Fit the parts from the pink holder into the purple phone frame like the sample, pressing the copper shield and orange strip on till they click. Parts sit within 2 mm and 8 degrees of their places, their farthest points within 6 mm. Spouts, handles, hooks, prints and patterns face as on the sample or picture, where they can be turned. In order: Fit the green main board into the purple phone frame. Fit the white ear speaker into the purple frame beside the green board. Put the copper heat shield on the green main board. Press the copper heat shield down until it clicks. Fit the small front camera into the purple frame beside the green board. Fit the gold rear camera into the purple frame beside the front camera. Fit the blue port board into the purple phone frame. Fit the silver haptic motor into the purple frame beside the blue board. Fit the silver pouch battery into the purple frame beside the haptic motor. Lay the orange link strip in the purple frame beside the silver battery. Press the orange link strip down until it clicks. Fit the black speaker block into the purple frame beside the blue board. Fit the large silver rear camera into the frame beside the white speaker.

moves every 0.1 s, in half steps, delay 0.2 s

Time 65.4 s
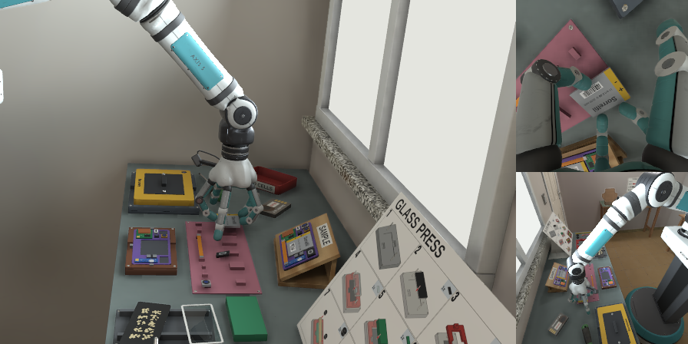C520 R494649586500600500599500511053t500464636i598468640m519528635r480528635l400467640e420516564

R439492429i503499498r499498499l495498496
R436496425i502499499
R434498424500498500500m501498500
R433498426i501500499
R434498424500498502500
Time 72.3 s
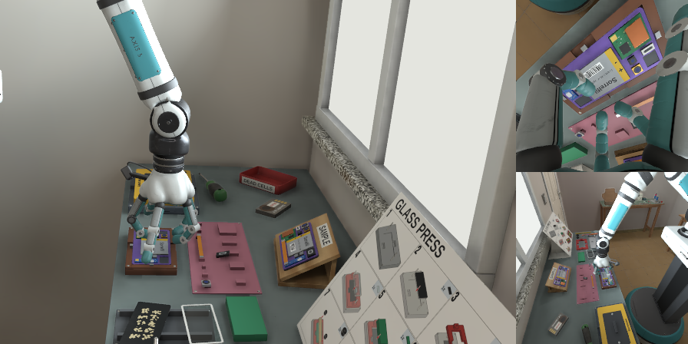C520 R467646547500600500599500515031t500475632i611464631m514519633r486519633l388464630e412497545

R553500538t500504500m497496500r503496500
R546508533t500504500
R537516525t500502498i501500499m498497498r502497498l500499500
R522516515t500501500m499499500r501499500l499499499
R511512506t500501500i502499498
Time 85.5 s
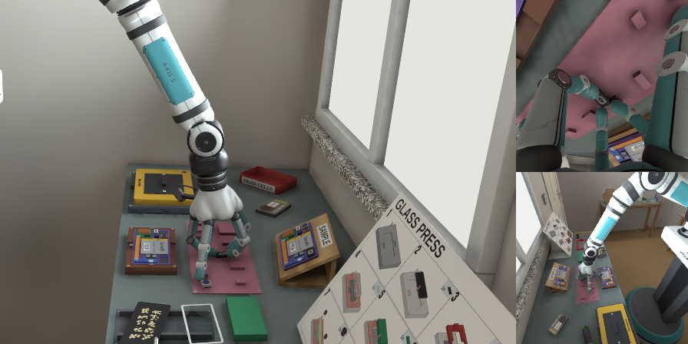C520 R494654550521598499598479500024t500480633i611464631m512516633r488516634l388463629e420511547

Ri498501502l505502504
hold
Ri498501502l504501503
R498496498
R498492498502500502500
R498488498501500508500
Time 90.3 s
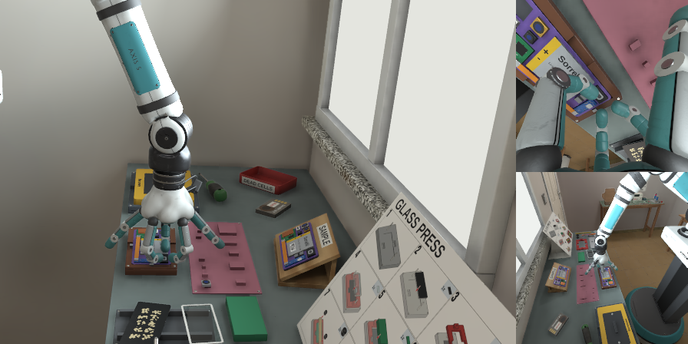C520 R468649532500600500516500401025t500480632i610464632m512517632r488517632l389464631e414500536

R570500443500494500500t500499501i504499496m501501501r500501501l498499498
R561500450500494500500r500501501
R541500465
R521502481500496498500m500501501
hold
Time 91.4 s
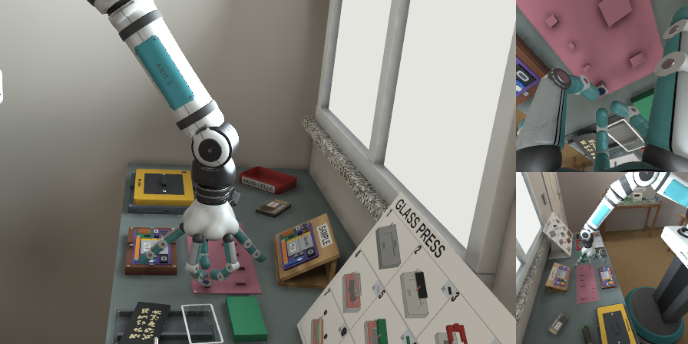C520 R487648517500600500523500403024t500480632i610464631m512517633r488516633l387463629e419510529

R498516500
R498520500
R498518500
R498512500
hold
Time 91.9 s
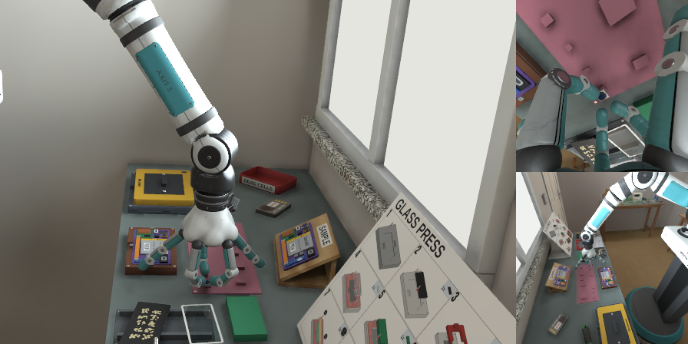C520 R487652517500600500523500403024t500480632i610464631m512517633r488516633l387463629e421513528

hold
R498498500t500501501i502499498m499498500r501498500
Rt500505501m497496500r503496500
Rt500505500m497496500
Rt500505500m497495500r503496500
Rt500505500m497495500r503496500
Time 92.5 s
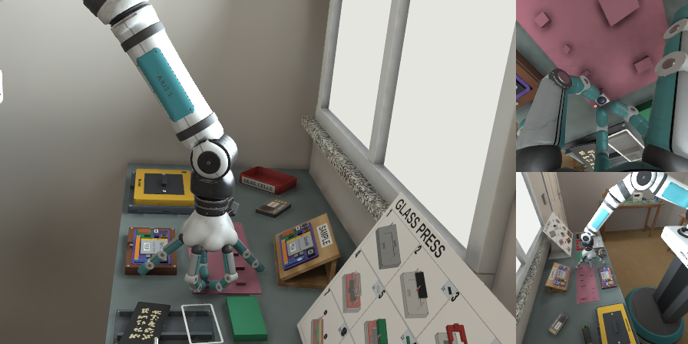C520 R487654517500600500523500403019t500483633i611464631m510514633r490514633l387463629e421514528

Rt500501499m499499499r501499499
Rt500502497i500501500m499498497r501499498l504501503
Rt500502497i499501501l505502504
Ri498501501l506502505
Ri499500500r500498499
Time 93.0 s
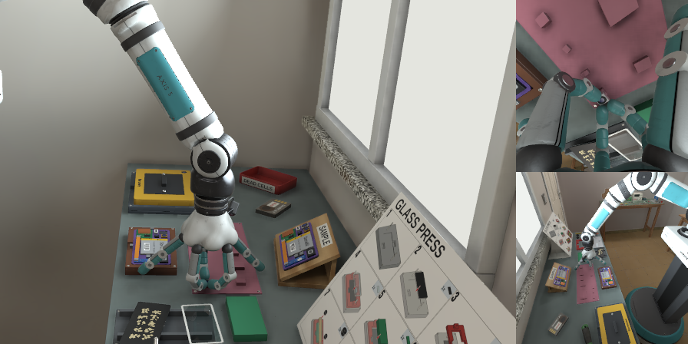C520 R487654517500600500523500403015t500485633i610465632m509513633r491513633l389464631e421514528

hold
Ri502499498l503501503
R498490500
R497482504
R490474517498502500500
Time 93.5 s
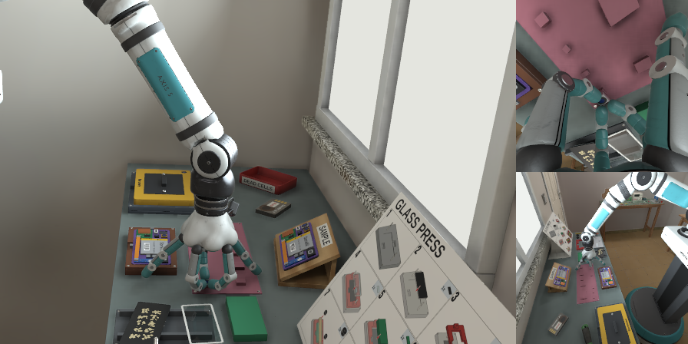C520 R487654517500600500523500403015t500485632i604466637m510513633r490512633l394466635e421514528

R480472532t500501500m498499499r502499499l499500499
R469478552500504500500
R458488569502506500500
R452496582500508500500t500502499l501500500
R450498584500508500500l502500501
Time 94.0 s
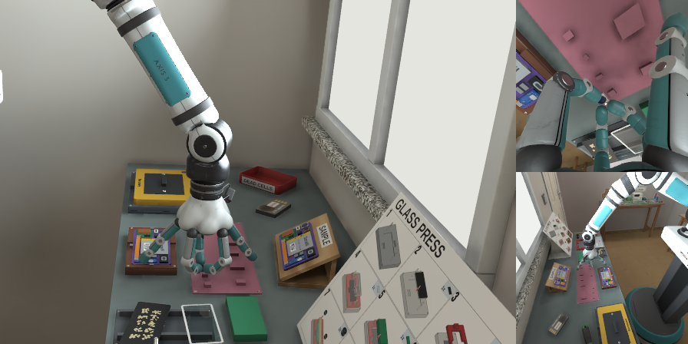C520 R483648526500600500521500402015t500485633i604466637m509513633r491512633l395466636e417506535

R450498586500506500500m500499499
R450498584502506500500
R450498584502508500500
R450500582500508502500
R458502573500506500500
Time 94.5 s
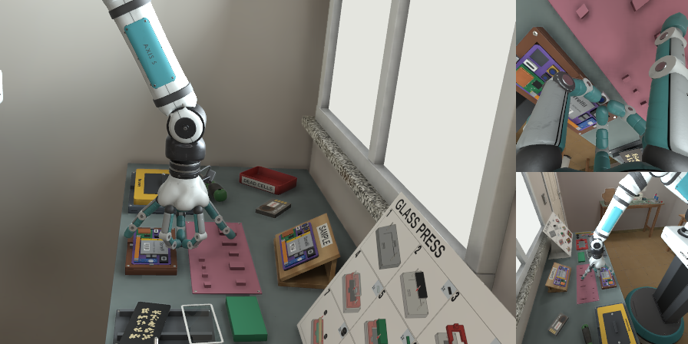C520 R470648549500600500514500401015t500485633i604466637m509513632r491513633l396466636e413499547

R466506558502504500500
R477508535
R488508516502502500500
R493506505
hold
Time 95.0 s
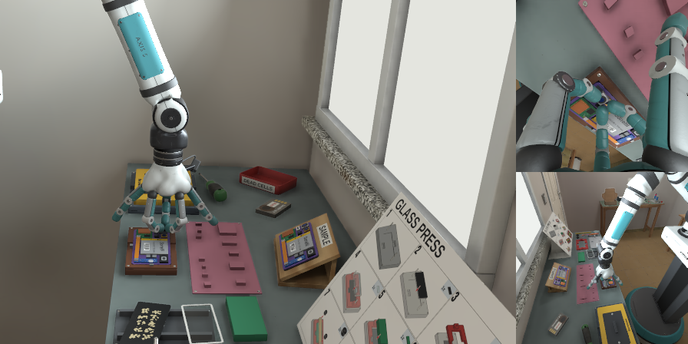C520 R461650565500600500510500400015t500485633i604466637m509513632r491513633l396466637e412498556

hold
hold
R498500498500496500500
R498502498500492500500
R498502500500492500500
R498502500i503499498m500499500r500499499
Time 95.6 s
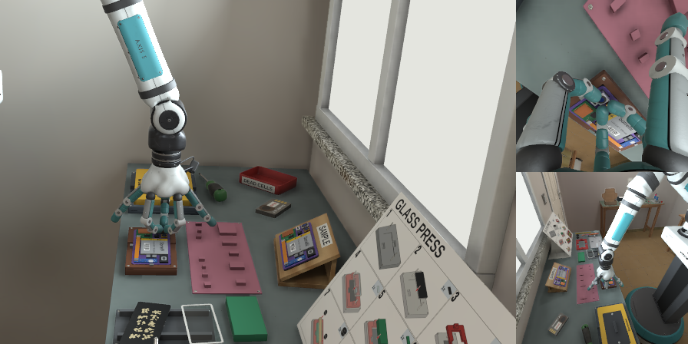C520 R461651565500600500511500401015t500485633i604466637m509513632r491513633l396466637e412499556

Rt500501500i501500499
Rt500499500i500500499m500501500r500501500
R498498498i499500501m500501500r500501500
Rt500498500i497501502m501501500r499501500
Rt500498500i502499499m501501500r499501500l496499497
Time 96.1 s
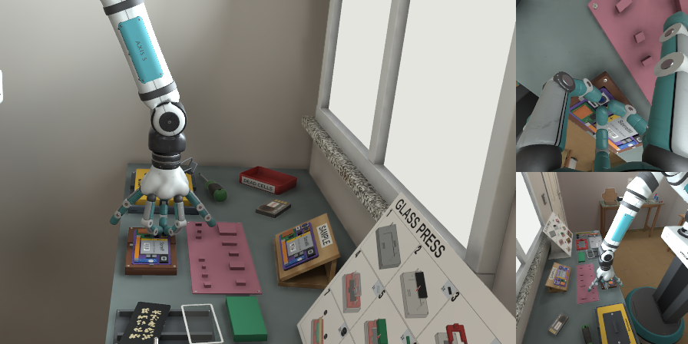C520 R461651566500600500514500401015t500485633i604466636m509513633r491513633l396466637e412499556

Ri505498495r499501500l493498495
Ri505498496l493498494
Rl495498495
R498498498i504499497
Ri504499496l496499496
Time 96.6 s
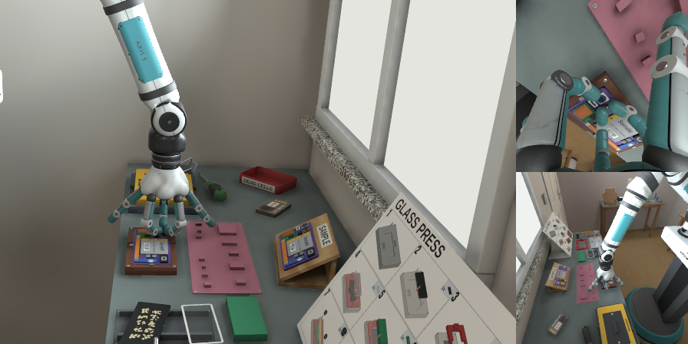C520 R461651566500600500514500401019t500482633i605466636m510514633r490514633l390464632e412499556

Ri504499496l496499496
R498494498
R498488498t500499499i507498493m501501500r499501500
R498482498501500496500t500495499m503504500r497504500
R496476499501500492500t500492500m505507500r495507500l494498494
R494462499504500484500t500490500m507509500r493509500
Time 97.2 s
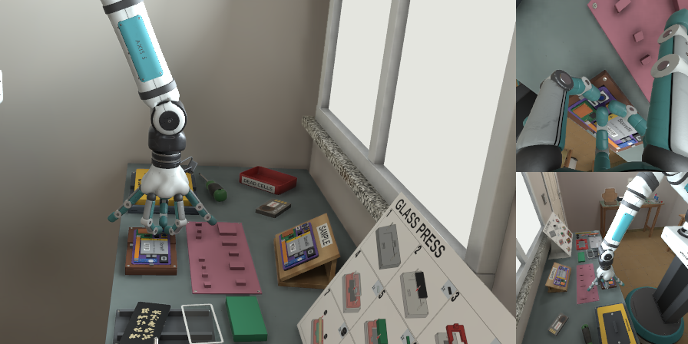C520 R461650565500600500514500401020t500482633i608465634m510515633r490515633l392465633e411498556

R488444496505500476500t500489501i504499496m507509501r493509501l496499496
R479428493506502471500t500489505m507509505r493510505l496499496
R469424492507500467500t500490508m507509508r493509508
R463434491506500469500t500491511m505507510r495507510l496499496
R461448491506500473500t500494508m504505508r496505508
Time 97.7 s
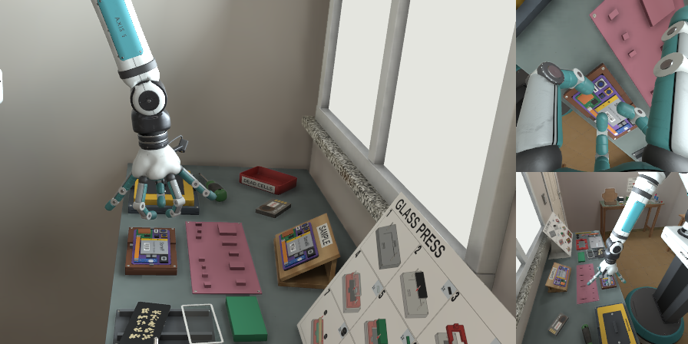C520 R458636565520598504513501401050t500466636i610465632m519527635r481527635l391464632e397482553

R469468492505500480500m503504505r497504505
R478482495504500488500
R490492497
hold
Rt500498500
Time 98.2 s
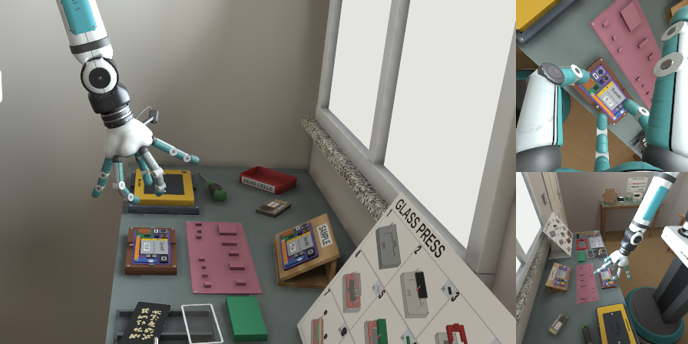C520 R451626564538592508514503401068t500459645i610465632m525534645r475534645l390465632e387475551

hold
hold
R496498497
hold
hold
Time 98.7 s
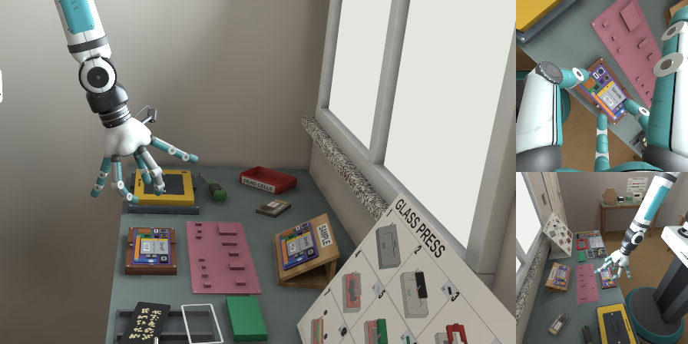C520 R451626564538592508514503401069t500457645i610465632m525534645r475535645l390465632e387475551

hold
hold
hold
hold
hold
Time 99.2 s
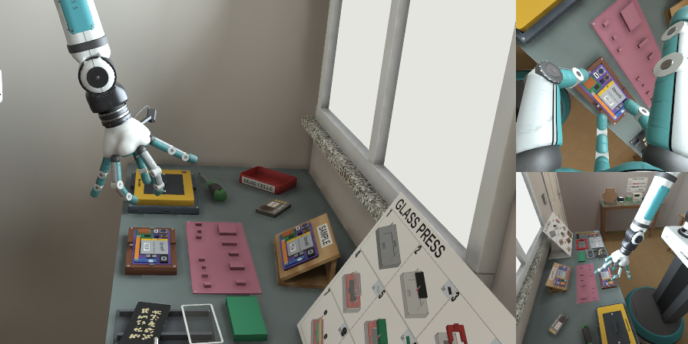C520 R451626564538592508514503401070t500457645i610465632m525534645r475535645l390465632e387475551

done
